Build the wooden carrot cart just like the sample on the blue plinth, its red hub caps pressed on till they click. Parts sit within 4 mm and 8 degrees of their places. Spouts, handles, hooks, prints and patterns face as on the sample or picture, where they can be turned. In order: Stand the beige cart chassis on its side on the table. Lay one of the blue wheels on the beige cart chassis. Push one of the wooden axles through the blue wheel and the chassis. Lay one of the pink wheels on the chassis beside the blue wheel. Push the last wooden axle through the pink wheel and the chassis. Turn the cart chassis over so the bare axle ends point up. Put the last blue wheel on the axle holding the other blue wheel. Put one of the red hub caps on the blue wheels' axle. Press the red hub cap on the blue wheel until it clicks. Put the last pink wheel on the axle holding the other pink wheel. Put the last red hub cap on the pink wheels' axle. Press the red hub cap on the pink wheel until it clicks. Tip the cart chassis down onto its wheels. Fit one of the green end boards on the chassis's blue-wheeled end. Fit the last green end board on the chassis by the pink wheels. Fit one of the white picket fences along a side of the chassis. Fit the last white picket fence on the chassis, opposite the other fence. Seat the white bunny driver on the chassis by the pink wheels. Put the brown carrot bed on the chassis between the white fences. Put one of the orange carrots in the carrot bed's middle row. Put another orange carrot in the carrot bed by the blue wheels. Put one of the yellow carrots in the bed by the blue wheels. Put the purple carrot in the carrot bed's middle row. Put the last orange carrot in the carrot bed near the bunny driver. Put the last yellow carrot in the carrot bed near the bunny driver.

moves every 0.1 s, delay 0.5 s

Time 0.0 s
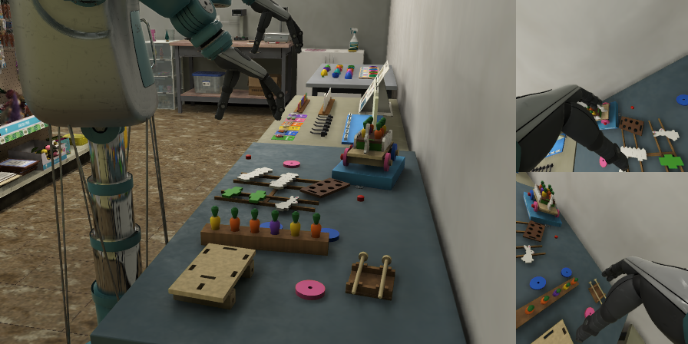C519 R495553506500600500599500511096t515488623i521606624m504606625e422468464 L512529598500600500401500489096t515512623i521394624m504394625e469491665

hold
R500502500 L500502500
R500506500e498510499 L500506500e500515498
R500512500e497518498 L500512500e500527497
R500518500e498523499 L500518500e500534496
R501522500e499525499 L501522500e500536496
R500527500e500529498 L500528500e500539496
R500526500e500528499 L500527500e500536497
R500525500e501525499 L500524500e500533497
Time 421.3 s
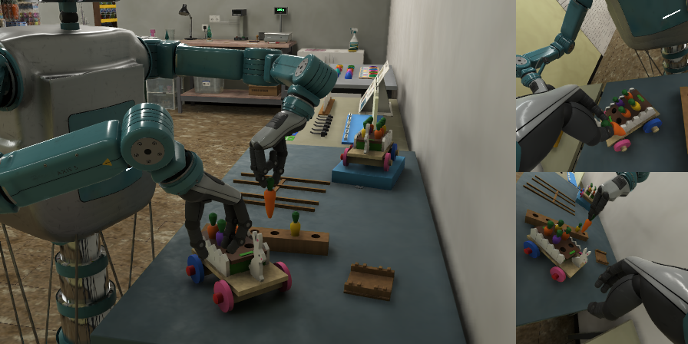C519 R484588426500600500581500558029t515525624i524569625m506569625e398558410 L504583487501600500581499559004t515468624i516441625m506456563e503537567

hold
hold
hold
hold
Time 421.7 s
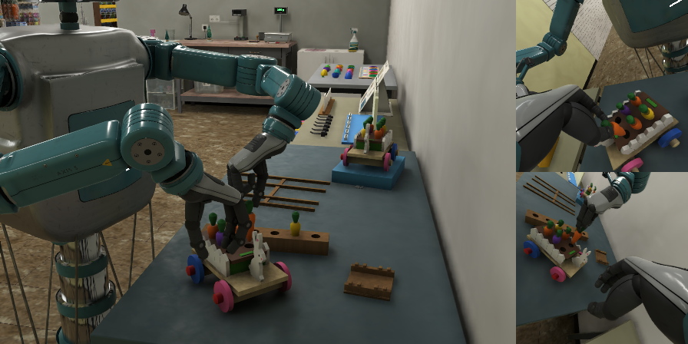C519 R484588426500600500581500558029t515525624i524569625m506569625e398558410 L495591479501600501585498553004t515468624i516441625m506456563e499540556

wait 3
L501502501499500500500
L502503501
L501505501
L500507500
L500511500
L500513500
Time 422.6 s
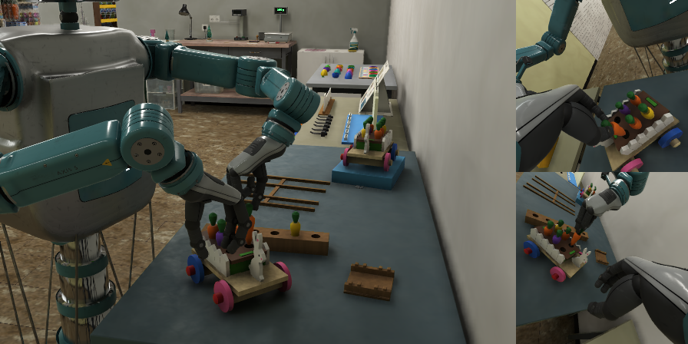C519 R484588426500600500581500558029t515525624i524569625m506569625e398558410 L495592478501600501585498553004t515468624i516441625m506456563e499541556

L500514500
L500514500
L500511500
L500507500
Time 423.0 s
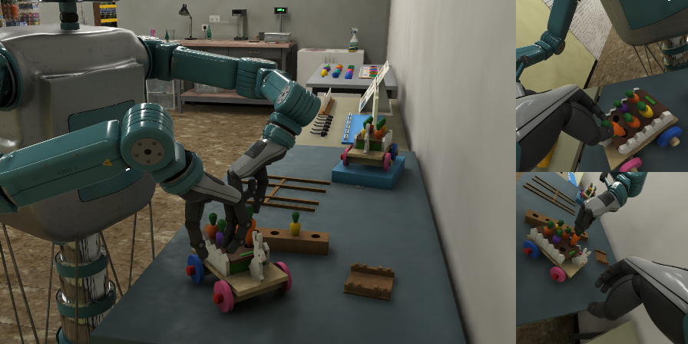C519 R484588426500600500581500558029t515525624i524569625m506569625e398558410 L496595479501600500585499553004t515468624i516441625m506456563e499543557

hold
hold
hold
hold
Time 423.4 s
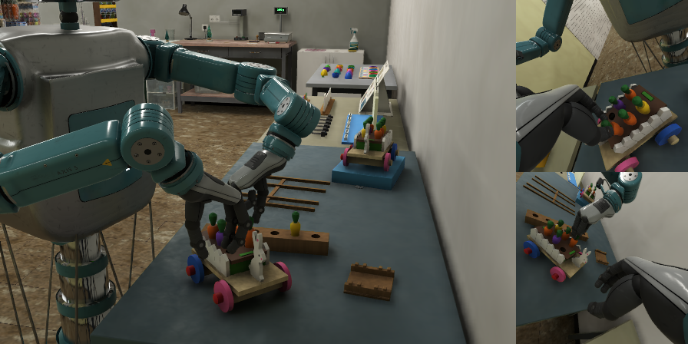C519 R484588426500600500581500558029t515525624i524569625m506569625e398558410 L496600479501600500585499553004t515468624i516441625m506456563e498546556

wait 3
Lt501495499i501504499
Lt500499500i500501500
Lt500501500i500499500
Lt500502500i500499500
Lt500502500i500498500
Lt500503500i499497500
Lt500503500i499496500
Li499495500m500500502
Li500496500m500501507
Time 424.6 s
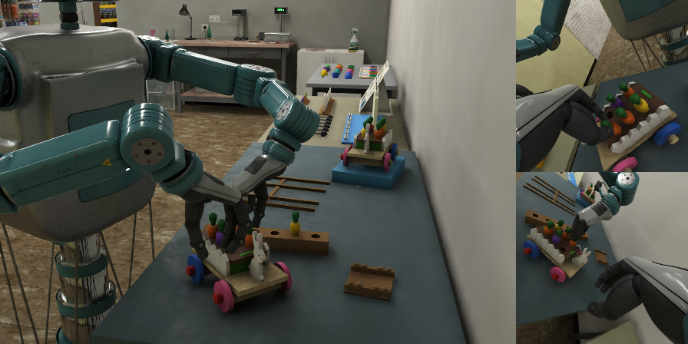C519 R484588426500600500581500558029t515525624i524569625m506569625e398558410 L496602479501600500585499553007t515470624i516439625m506456563e498547556

Lm500500505
Lt500501500m500500503
Lm500500502
L500496500m500500502
L500490500m500500502
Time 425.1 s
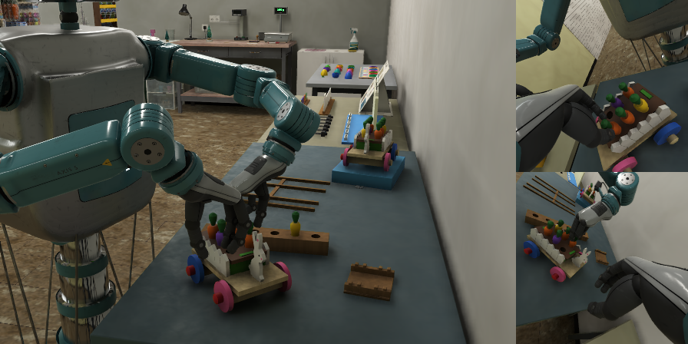C519 R484588426500600500581500558029t515525624i524569625m506569625e398558410 L496602479501600500585499553012t515473624i515435625m506456564e498547556

L502482502m500500502
L504475507500501501500m500500502e505484506
L511479518500503501500m500500502
L521491533500505500500m500500502
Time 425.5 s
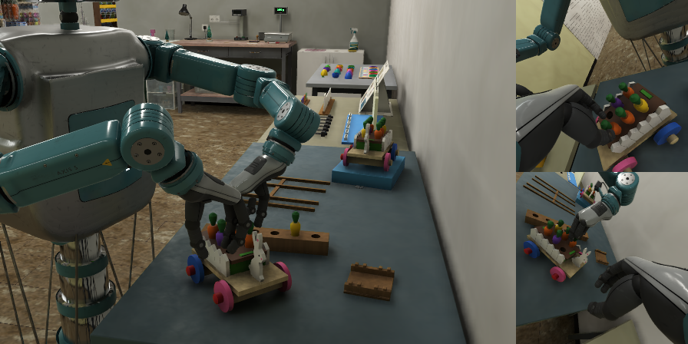C519 R484588426500600500581500558029t515525624i524569625m506569625e398558410 L496602479501600500585499553014t515473624i515432625m506456570e498547556

L529500543500505500500m500500502
L531502547500506501500
L530503546500506501500e506499528
L529506545501506500500
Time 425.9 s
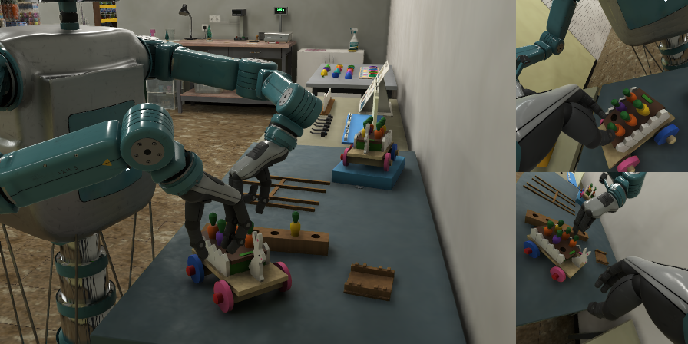C519 R484588426500600500581500558029t515525624i524569625m506569625e398558410 L497593481501600500585499552014t515474624i515432625m506457572e499543558

L528514543501505500500
L525526539501505500500
L519530529501504500500
L512523517
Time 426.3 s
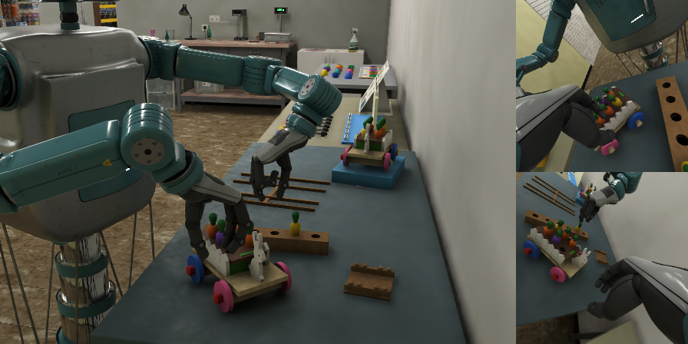C519 R484588426500600500581500558029t515525624i524569625m506569625e398558410 L510593501500600499590500544014t515474624i515432625m506457574e503542572

L506512509500501500500
L502505504
hold
L500500499
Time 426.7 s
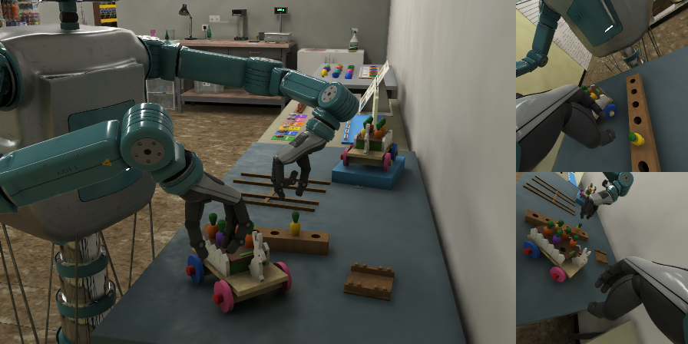C519 R484588427500600500581500558029t515525624i524569625m506569625e398558410 L520602517500600500592500538014t515474624i515432625m506457574e503546579

hold
hold
hold
hold
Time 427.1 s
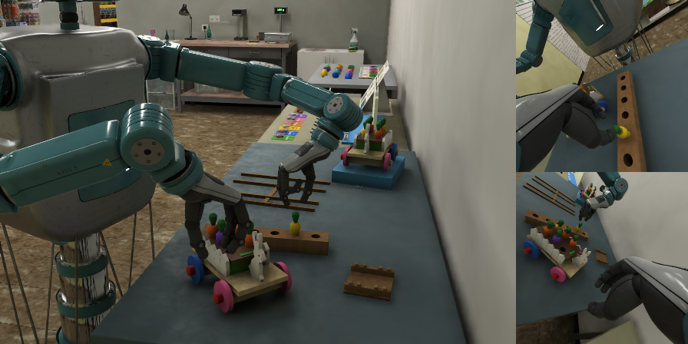C519 R484588426500600500581500558029t515525624i524569625m506569625e398558410 L521605520500600499593500537014t515474624i515432625m506457574e503547580

L500507500
L500514500
L500518500
L500518500e499505495
L500513500
L500507500
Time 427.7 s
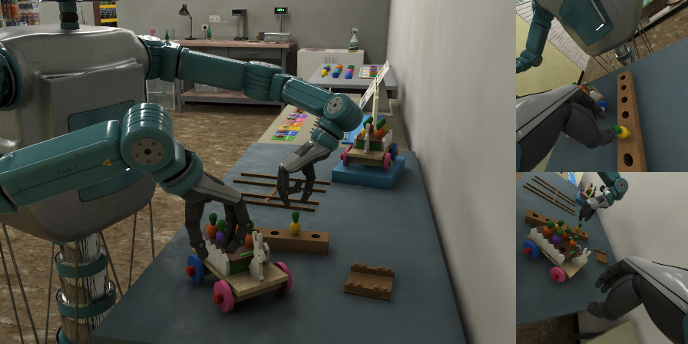C519 R484588426500600500581500558029t515525624i524569625m506569625e398558410 L521605520500600500593500537014t515474624i515432625m506457574e503548579

L500503500
hold
hold
Lt500498500i500503500
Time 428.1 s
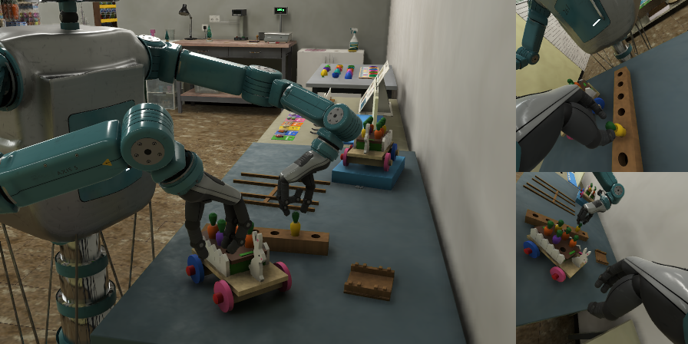C519 R484588426500600500581500558029t515525624i524569625m506569625e398558410 L521613520500600500593500537014t515474624i515432625m506457574e502550578

Lt500496500i500505500
Li500505500
Lt500497500i500505500
Lt500497500i500505500
Li500505500
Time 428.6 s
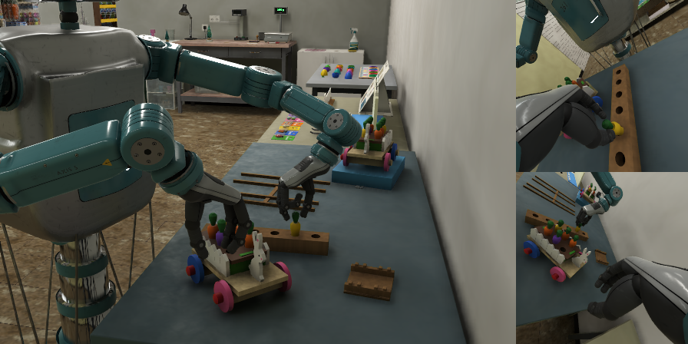C519 R484588426500600500581500558029t515525624i524569625m506569625e398558410 L521614519500600500593500537014t515474624i515432625m506457574e502551578

Lt500501500i500502499
Lt501497499i501505498m500500499
L500501500t501492498i501508497m500500497
Lt501489497i501509497
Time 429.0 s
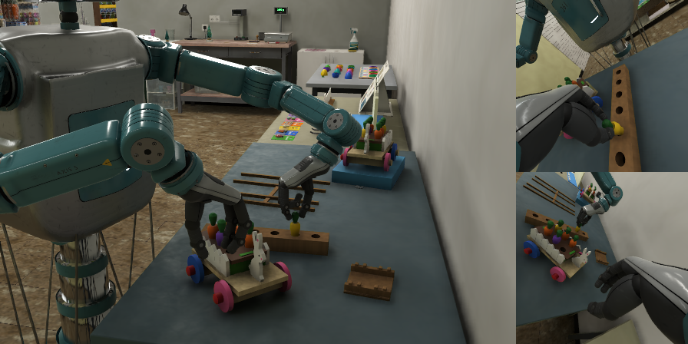C519 R484588426500600500581500558029t515525624i524569625m506569625e398558410 L521614519500600500593500537006t515469624i515439626m506457574e502551578

Lm500500497
Lm500500497
Lm500500497
Lm500500497
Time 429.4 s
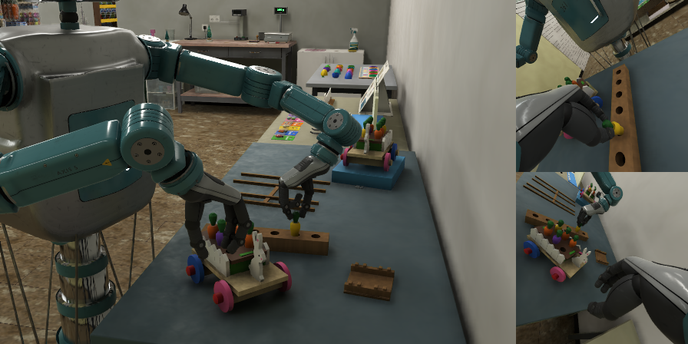C519 R484588426500600500581500558029t515525624i524569625m506569625e398558410 L521614520500600500593500537005t515469624i516442625m506456573e502551578

Lm500500497
hold
L500496500m500500497
L500489500
L501479499m500500497
L501469496500499500500
L502459492500497500500
